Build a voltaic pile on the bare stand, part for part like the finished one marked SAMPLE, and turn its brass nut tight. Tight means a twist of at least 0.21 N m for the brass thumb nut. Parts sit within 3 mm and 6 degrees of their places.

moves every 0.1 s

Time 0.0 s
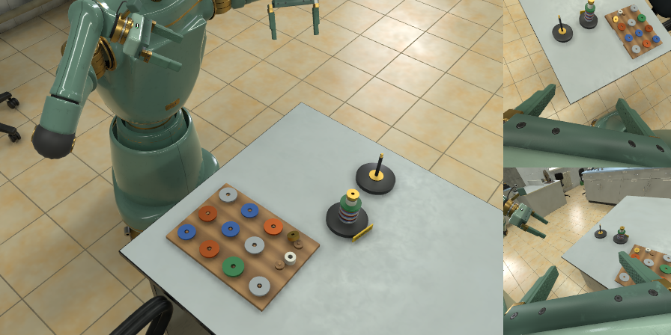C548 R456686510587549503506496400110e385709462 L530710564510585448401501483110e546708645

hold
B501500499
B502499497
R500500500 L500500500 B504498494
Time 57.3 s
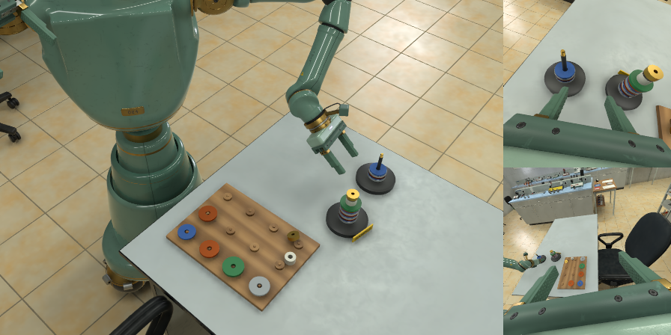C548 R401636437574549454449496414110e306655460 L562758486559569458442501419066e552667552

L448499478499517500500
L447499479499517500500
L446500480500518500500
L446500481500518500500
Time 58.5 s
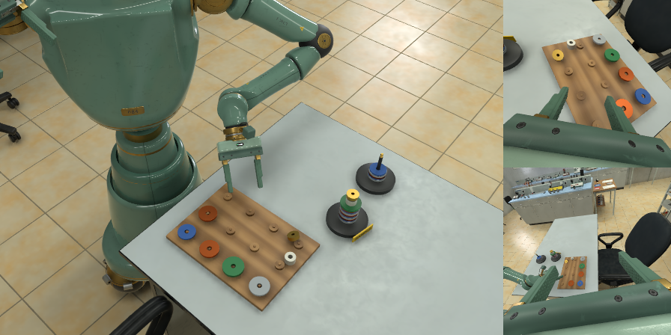C548 R401636437574549454449496414110e305655460 L491758464513569429401501483066e540702544

L449500490500516501500
L455500492500514501500
L466500494500510501500
L478499496500507501500
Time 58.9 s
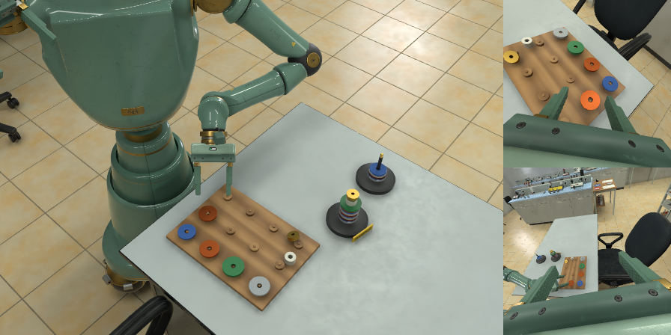C548 R401636437574549454449496414110e306655460 L472758460498569428400500503066e534711538

L490500499
L497500500500501500500
hold
hold
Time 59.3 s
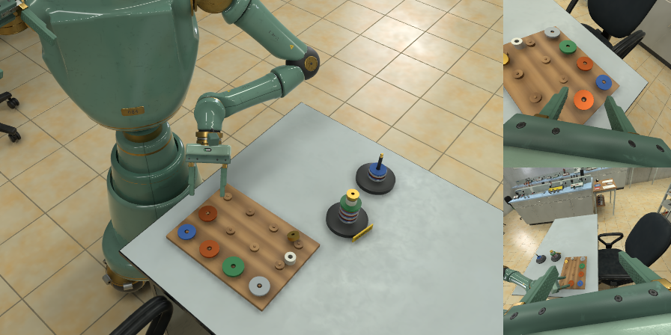C548 R401636437574549454449496414110e305655460 L470759459496569428400500506066e533712537

hold
hold
L501499501
hold
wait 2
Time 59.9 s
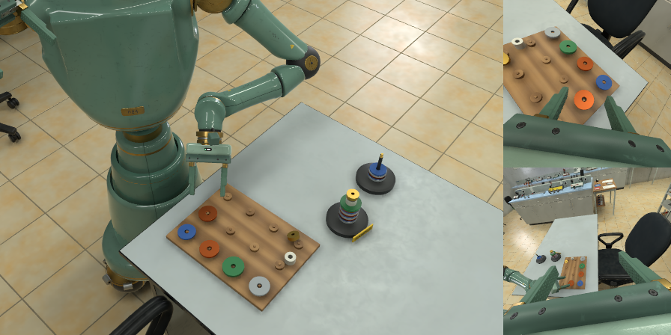C548 R401636437574549454449496414110e305655460 L470758460496569428400500506066e533711537

L500506498
L500512496
L499519494
L499525493500501500500
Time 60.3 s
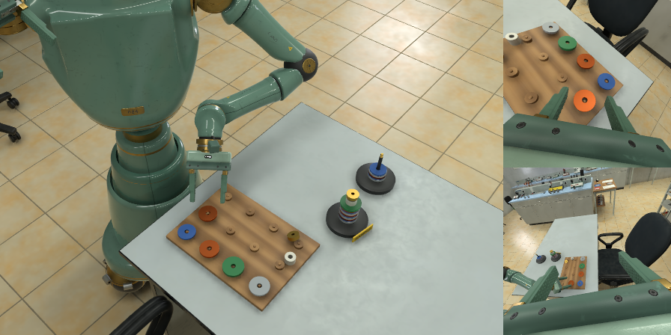C548 R401636437574549454449496414110e305655460 L470765458496569428400500506066e532713536

L499524494
L499520495
L500515496
L500510497
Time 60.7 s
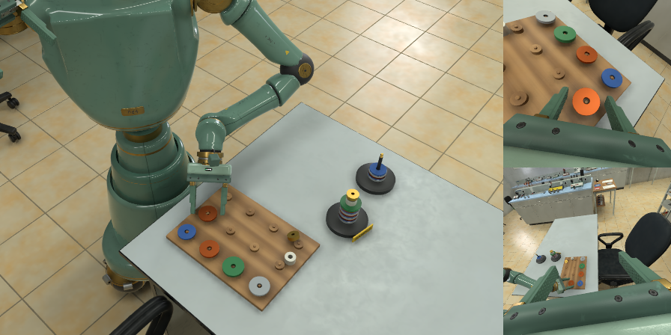C548 R401636437574549454449496414110e305655460 L469773455495569428400500506066e529715535

L500505499
hold
hold
hold
L500500500500500500460
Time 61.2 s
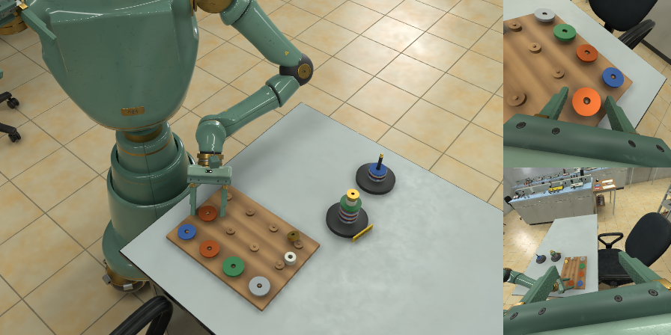C548 R401636437574549454449496414110e305655460 L469774455495569428400500506066e528716535

L499500500500500500460
L499499500500500500460
L500499501500500500490
L500499500500500500490
L500499500500500500490
L500499501
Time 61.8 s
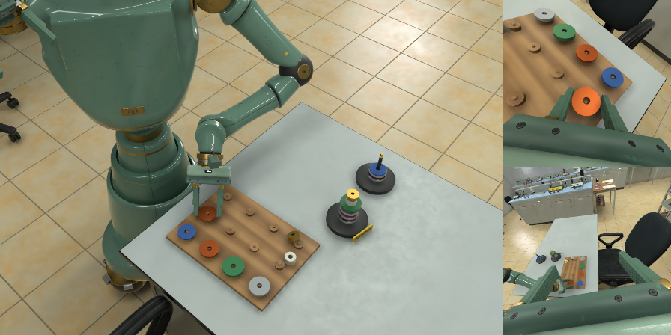C548 R401636437574549454449496414110e305655460 L469774455495569428400500506049e528716535

hold
L500495501
L500488500
L506480501500498500500
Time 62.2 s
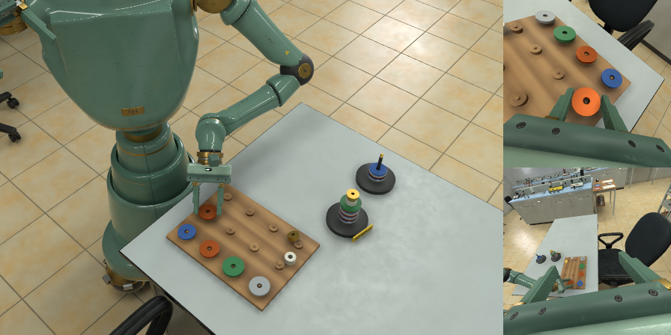C548 R401636437574549454449496414110e305655460 L469771455495569428400500506049e529715535

L517474503500495500500
L531475506500491500500
L543481508500488500500
L550485509500486500500
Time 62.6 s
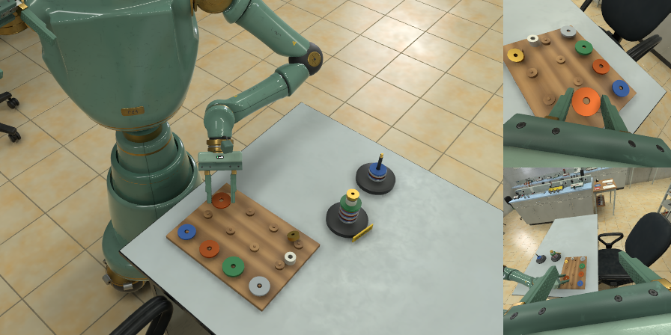C548 R401636437574549454449496414110e305655460 L481762457504570428400500494049e536708539

L553487510500485500500
L553487511500485499500
L553487512500485499500
L552487513500484500500
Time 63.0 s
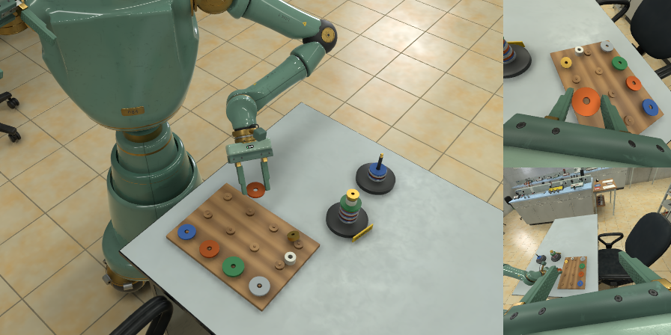C548 R401636437574549454449496414110e305655460 L504756462519570431404500473049e544695546

L552487514500484500500
L552487514500485499500
L552488514500485499500
L551489516500485500500
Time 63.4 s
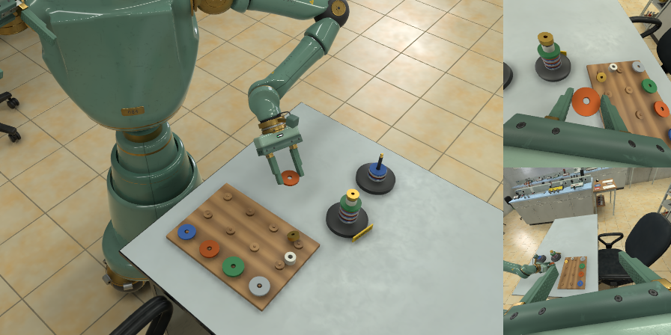C548 R401636437574549454449496414110e305655460 L526751467534569437412500452049e550679550

L551490517500485500500
L552491518500484500500
L552494518501484500500
L551495519501484499500
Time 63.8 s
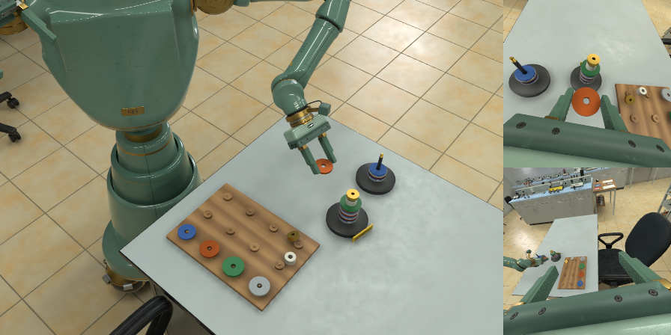C548 R401636437574549454449496414110e305655460 L549747474548570446425499433049e552663551

L551497520500484499500
L551498521500485500500
L551500522500485500500
L547501521500485500500
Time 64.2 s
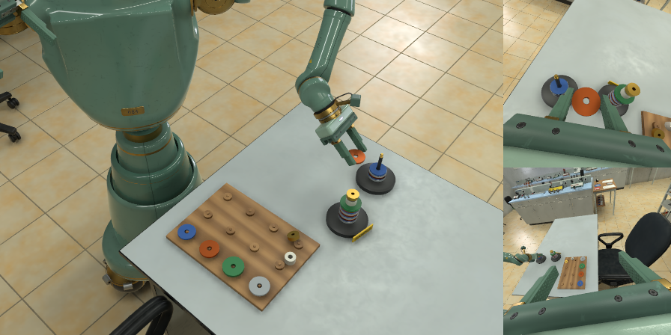C548 R401636437574549454449496414110e305655460 L571747483559569458442499418049e552654551

L543501520501486500500
L534500516501489500500
L524500511500493500500
L513500507500496499500
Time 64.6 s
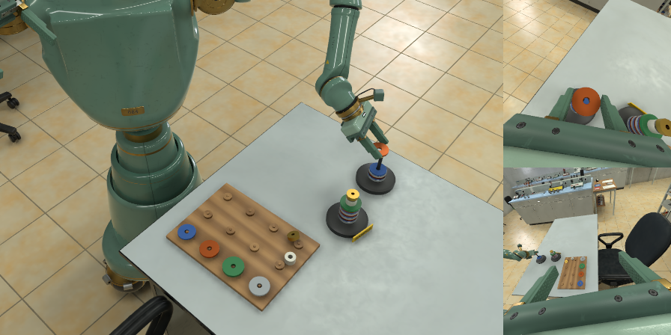C548 R401636437574549454449496414110e305655460 L586747489564570469456500410049e552652551

hold
hold
hold
hold
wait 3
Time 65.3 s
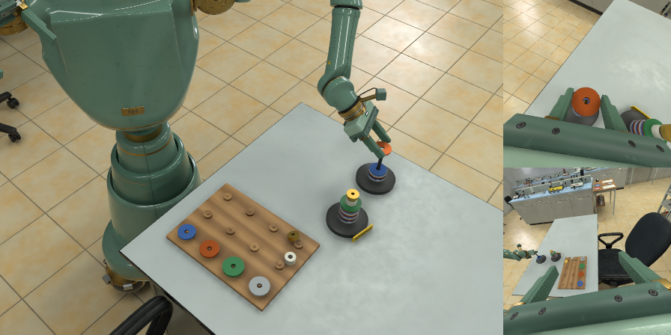C548 R401636437574549454449496414110e305655460 L587747490566569470458500409049e552652551

L501504498
L502509497
L501511498
L500511499
